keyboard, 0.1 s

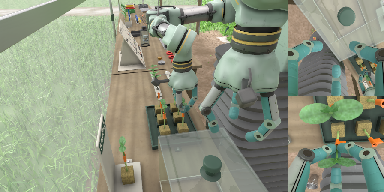R 113 404 540, 7 100 -4, 50 0 87, 2, tips 0 -8 147, 10 6 146, -6 4 147. L 153 250 274, 0 100 0, -100 0 -9, 54, tips 0 35 147, 30 -18 147, -31 -17 147. Base. Camera 539, -4 54 84, 100 7 0

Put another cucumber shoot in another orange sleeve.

R> z7 thumb 0 -2 0 index 1 1 0 middle -1 1 0
